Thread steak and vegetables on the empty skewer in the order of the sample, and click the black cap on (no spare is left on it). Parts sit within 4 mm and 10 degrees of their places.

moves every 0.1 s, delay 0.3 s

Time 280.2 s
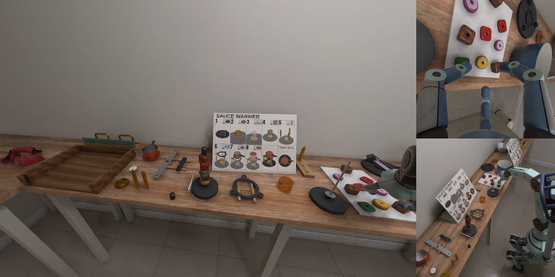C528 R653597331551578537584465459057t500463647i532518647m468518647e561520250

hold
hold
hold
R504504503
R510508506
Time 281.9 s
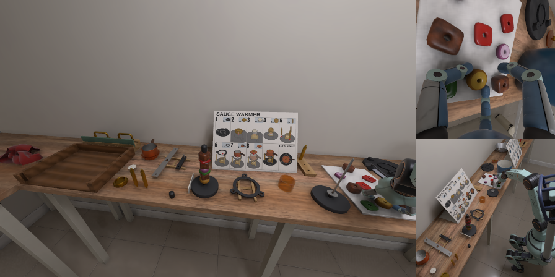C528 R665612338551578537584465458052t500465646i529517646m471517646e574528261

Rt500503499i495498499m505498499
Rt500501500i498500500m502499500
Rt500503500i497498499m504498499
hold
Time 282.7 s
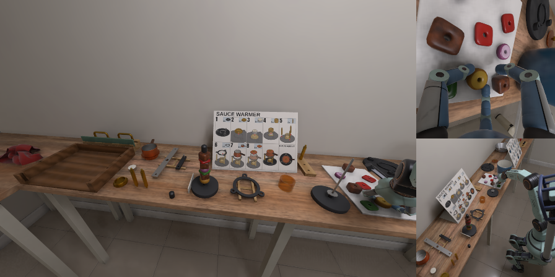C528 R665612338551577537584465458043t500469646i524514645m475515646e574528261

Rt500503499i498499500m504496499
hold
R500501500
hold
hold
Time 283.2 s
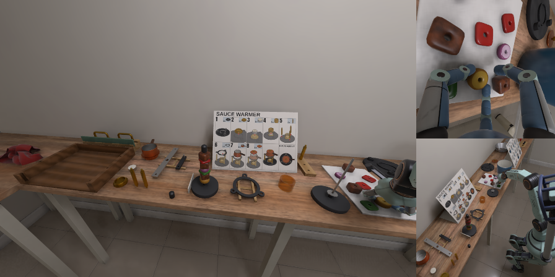C528 R665612338551577537584465458040t500471646i522513645m476516646e574528261

hold
R500495500
R500489500m502495499
R500481500
R500473500500499500500
R498464499500498500500
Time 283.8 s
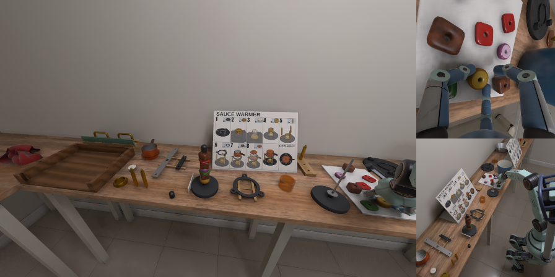C528 R665612338551578537584465458039t500471646i522512645m476516646e574528261

R496458499500497500500
R492455499500492500500
R489454499500487500500
R485456498500483500500
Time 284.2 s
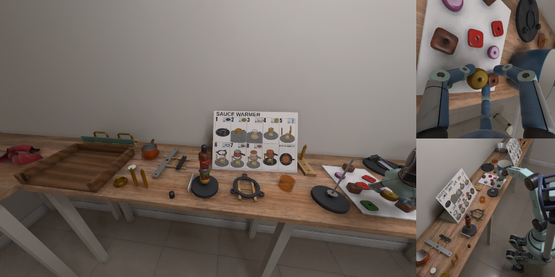C528 R665600337550578538584465460039t500470646i521512645m475515647e571526258

R482461498500482500500
R478465498500482501500
R474468498500482501500
R470471497500482500500
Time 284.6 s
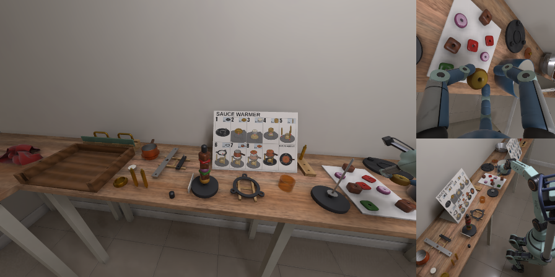C528 R660580337543577546590465475039t500470646i521512645m475515647e566522252

R466476496500482500500
R463481496500482501500
R461486496499483501500
R462492497499487500500
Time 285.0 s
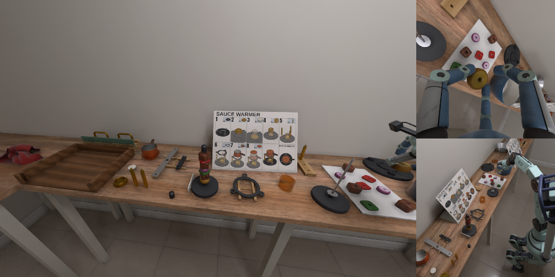C528 R648566336529577556593464501039t500470646i521512645m475515647e561520247

R463496497500491500500
R469499497500494501500
R475500498
R483500499
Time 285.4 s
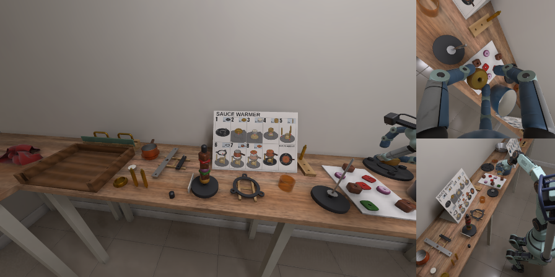C528 R631559335515578561591464523039t500470646i521512645m475515647e554518242

R489500499
R495500499
hold
hold
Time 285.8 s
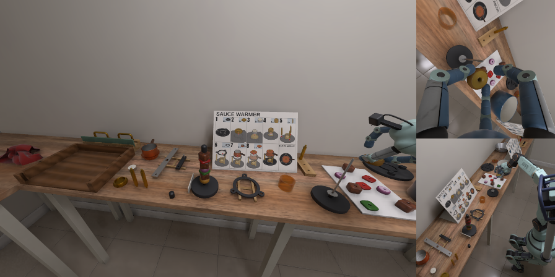C528 R620559334512578562589465527039t500470646i521512645m475515647e548517237

R501501505
R501501510
R502502516
R503502519500500499500
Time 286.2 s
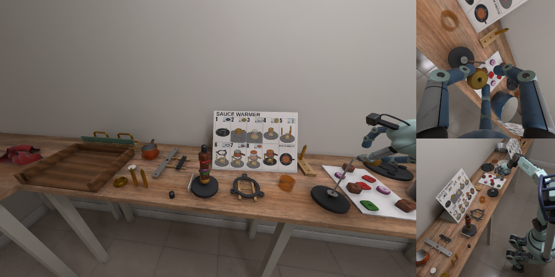C528 R619558334511578562590465527039t500470646i521512645m475515647e547517236

R503504518
R503505516
R502508510
R501510505
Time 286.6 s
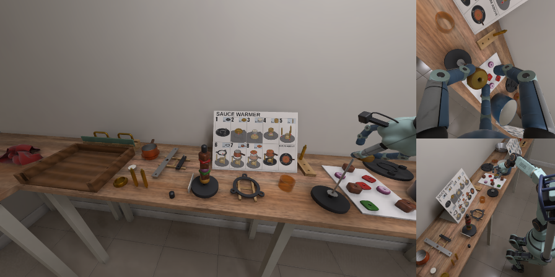C528 R619559340512578562589465528039t500470646i521512645m475515647e551517240

R500511502
R500513500
R500516500500500499500
R499520500
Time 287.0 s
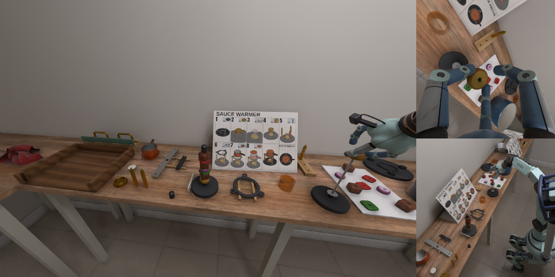C528 R620563345512578562589464528039t500470646i521512645m475515647e553518242

R499526500500500497500
R499532500499500495500
R499535500499500495500
R499535500499500495500
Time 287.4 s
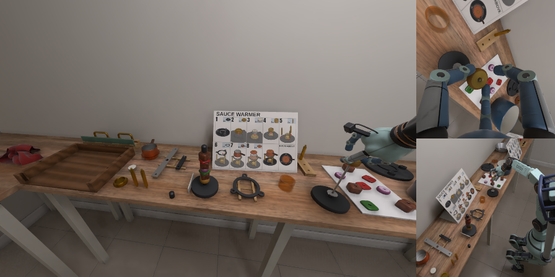C528 R620570345513578562589464528039t500470646i521512645m475515647e553518242

R499535500
R500533500500500499500
R500530500
R500526500
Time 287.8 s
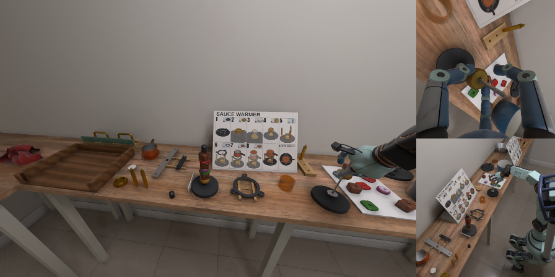C528 R620585345518577561586457528040t500470646i521512645m475515647e553518242

R500521500
R500517500
R500512500
R500508500m503497499
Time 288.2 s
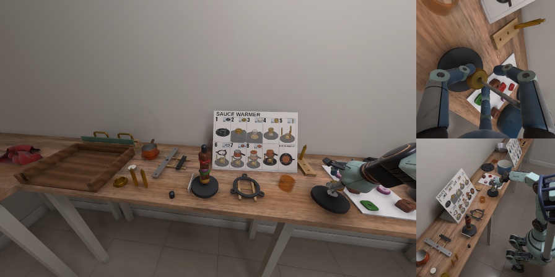C528 R620598345519577561586457528040t500470646i521512645m475515647e555519245

Rt500501500m501499500
Rt500499500i501501500m499501500
Rt500496500i503502500m497501500
Rm497501500
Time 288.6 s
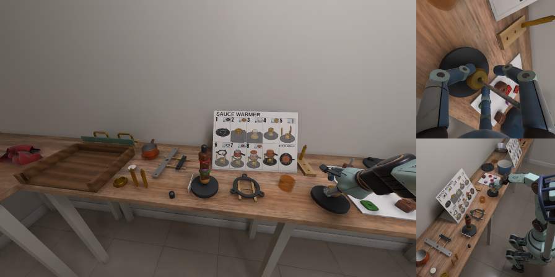C528 R620604345519577561586457528040t500470646i521512645m475515647e556519246

hold
R500499500t500498500i505503501m497502500
Ri506503501
hold
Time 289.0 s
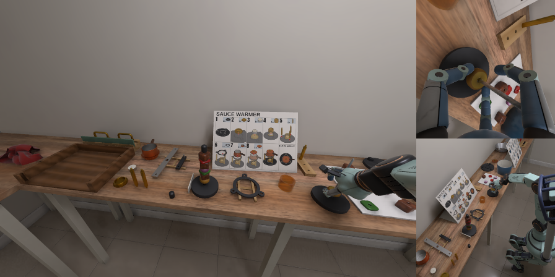C528 R620604345519577560586457528045t500467646i524514645m473516647e556519246

hold
hold
Ri501501500
hold
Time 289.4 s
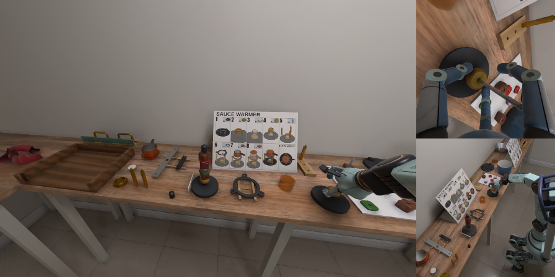C528 R620604345519577561586457528053t500465646i529517646m470518647e556519246

hold
R500494500
R500486500
R500478500
R500471499
R500462500
R500455500
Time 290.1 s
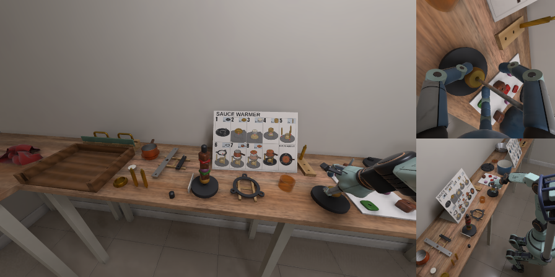C528 R620601345519577561586457528054t500465646i530518646m470518647e556519245

R500451500
R501449500m501499500
R502448501t500503499i496498499m505497498
R505452503t500502500i498499500m501499500
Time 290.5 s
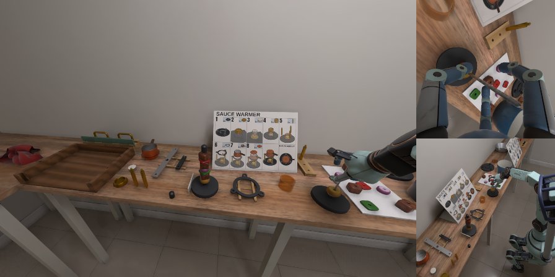C528 R620585345519577561586457528054t500465646i530518646m470518647e553518242

R520470512t500503500i497498500m504498499
R535490522t500499501i501500501m499500501
R542508527501501500500t500499501
R542517527502503500500t500499500
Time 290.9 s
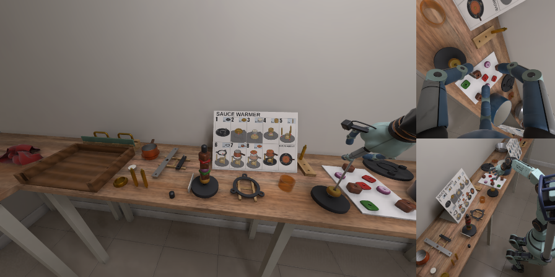C528 R621562346519577561586457528049t500467646i528517646m473516646e552518241

R541522525503503501500
R540525525503503501500
R538529524503503500500
R536532522503503500500
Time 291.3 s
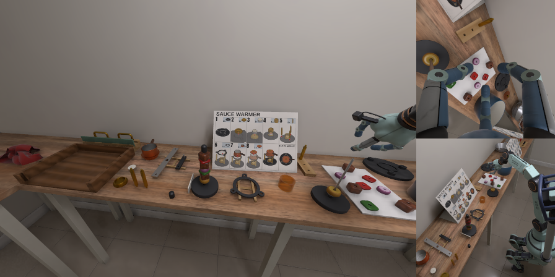C528 R637563356520577561586457526050t500466647i529516647m472516647e566523254

R533535520503503501500
R529537518503503501500
R524537515503503500500
R520533512
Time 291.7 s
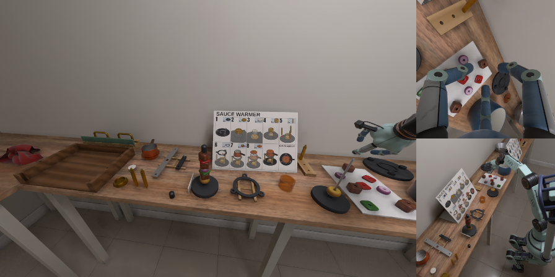C528 R654575366521575562588458521050t500467646i529517647m472516647e580532265

R515528510
R512523508
R508516505
R505510503
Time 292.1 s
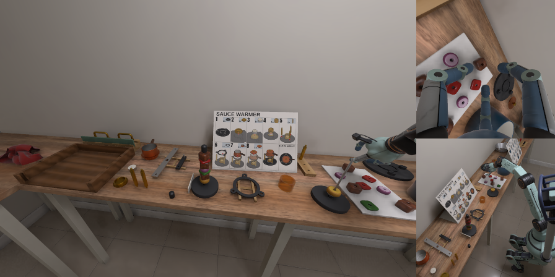C528 R665591373522574564589458517050t500467646i529517647m472516647e589541272

R503504502
hold
hold
hold
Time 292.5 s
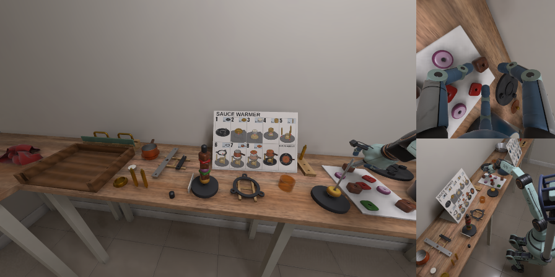C528 R669598375523574564589458517050t500467646i529517647m472516647e592545275

hold
hold
hold
R499500500
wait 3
R502503504500502500500
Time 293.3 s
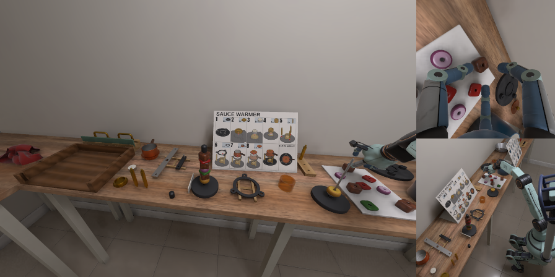C528 R669599375523573564589458517050t500467646i529517647m472516647e593545275

R504505509500503500500
R505508514500505500500
R505509516500508500500
R506512516500507500500
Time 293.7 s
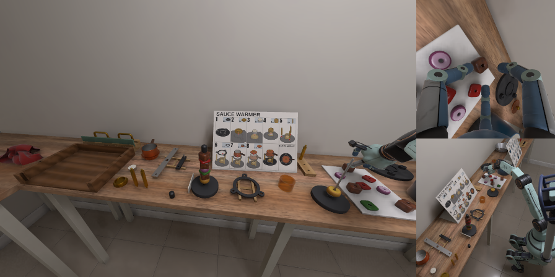C528 R670600377524573563589458515050t500467646i529517647m472516647e593546275

R506513515500505500500
R504514511500503500500
R502514506i499500500m501500500
R501511502t500503499i495497498m505497498
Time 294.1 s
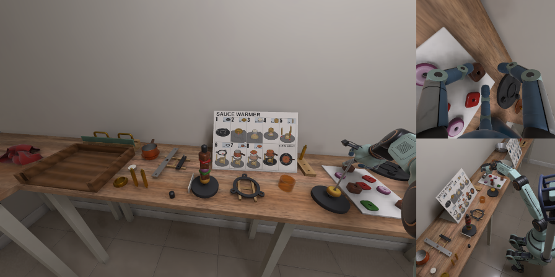C528 R673604383529574561591458507050t500467646i529516647m472516647e595552280

R500508500t500503500i497499500m502499500
R500504500t500503500i496498499m504498499
Rt500502500i497498500
Rt500502499i497498499m504498499
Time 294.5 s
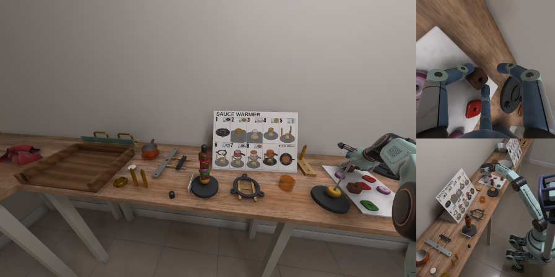C528 R674610385530574560591458505045t500468646i527515646m474515646e597557283

Rt500499501i501501501m499500501
Rt500502500i498499500m502498500
Rm502498499
Rt500504499i497498499m504497499
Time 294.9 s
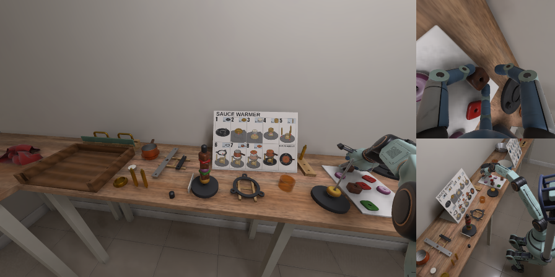C528 R674610386531574560591458505040t500470646i523513646m476514646e597557283

Ri497498499
hold
hold
Rt500504499m503497499
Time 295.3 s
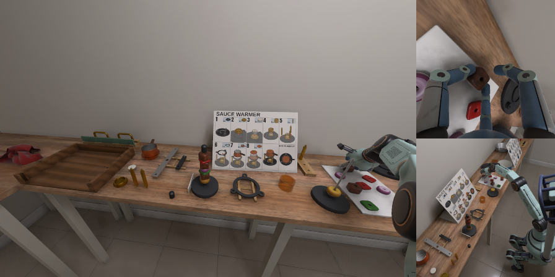C528 R674610386530574560591458505038t500471646i522513646m477514646e597557283

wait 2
R500494500
R499488500
R499480500
R499472499
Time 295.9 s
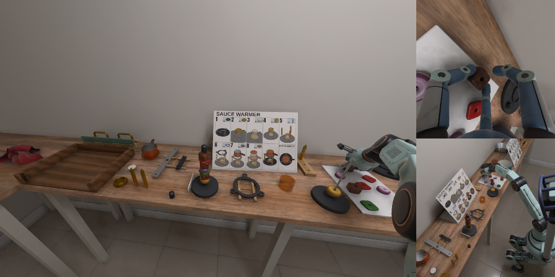C528 R674610386530574560591458505036t500472646i520512645m477514646e596557283

R497464496
R493459493
R487457488500498500500
R482456483500497500500
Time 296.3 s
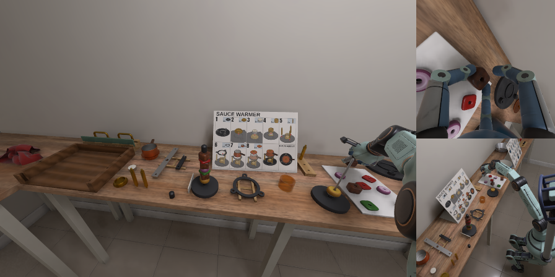C528 R673600385530574560591458505036t500472646i520512645m477514646e596556282

R477459477500496500500
R473464474500495500500
R470469471500495500500
R468473469500495500500
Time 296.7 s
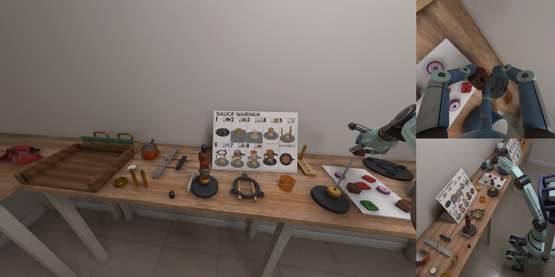C528 R667581379529573561590458508036t500472646i520512645m477514646e592547277

R467476468499494501500
R466478467499494501500m503495499
R465481467499495501500
R464483466499495500500
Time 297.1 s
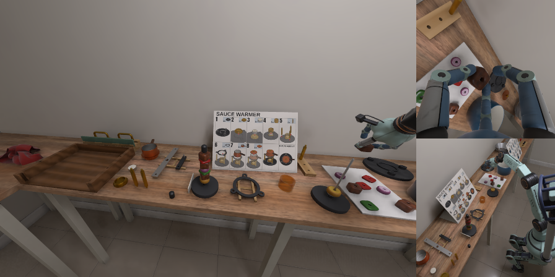C528 R653568366524573564589457514036t500472646i520512645m477514646e579532265

R464486466499495500500
R465489467499495501500
R468493470
R472496473499498501500
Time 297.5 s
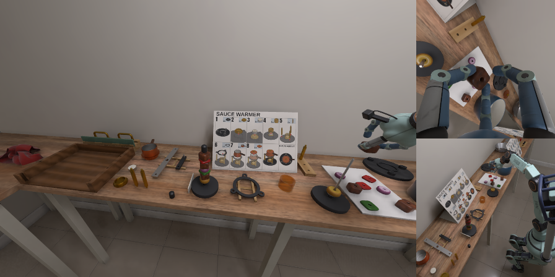C528 R637559352519573566588457521036t500472646i520512645m477514647e565522252

R477498478
R482500482
R487501488
R492500492
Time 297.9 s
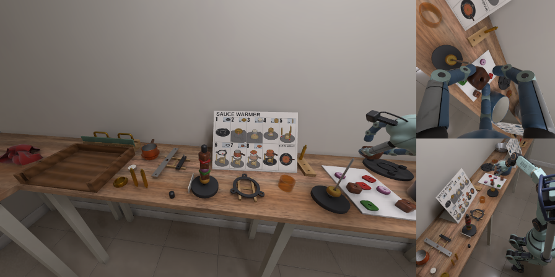C528 R624556339516573566587458525036t500472646i520512645m477514647e551517240

R496500496
hold
hold
hold
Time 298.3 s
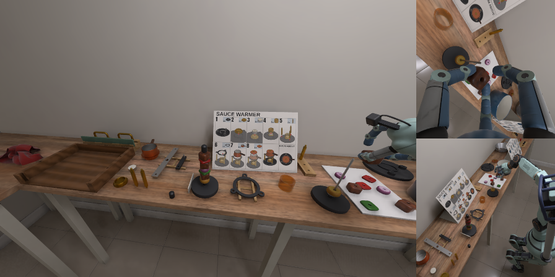C528 R619556334516573566587458525036t500472646i520512645m477514647e544517234

R501500505
R501501510
R502502516
R503503519501500500500
R503505517
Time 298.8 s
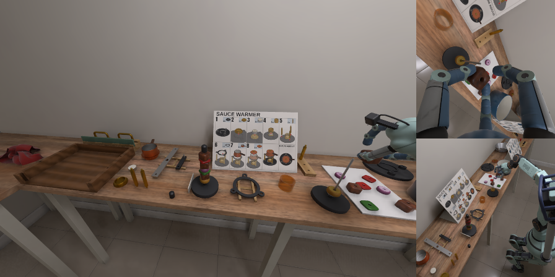C528 R619557335516574566587459526036t500472646i520512645m477514647e545517235

R502507512
R501509507
R500511503
R500513501501500500500
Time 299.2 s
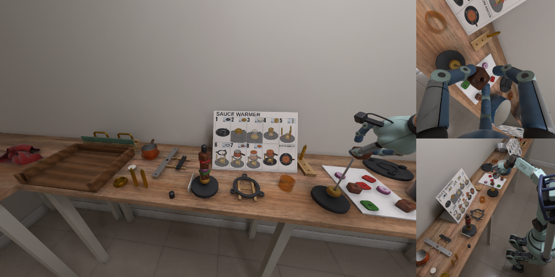C528 R620559342516573566587458526036t500472646i520512645m477514647e549517238

R500514500
R500519500
R500525500500500499500
R500531500500500497500
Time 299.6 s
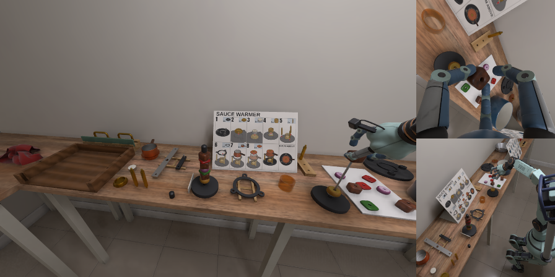C528 R620564344516573567587458525036t500472646i520512645m477514647e550517239

R499534500499500496500
R499535500499500496500
R499534500500500497500
R499532500500500498500
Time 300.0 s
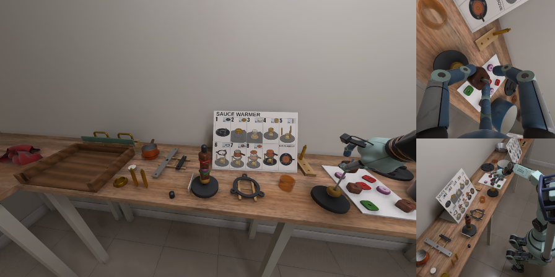C528 R620576344518572567586456525036t500472646i520512645m477514647e550517239

R500527500
R500522500
R500518500
R500512500
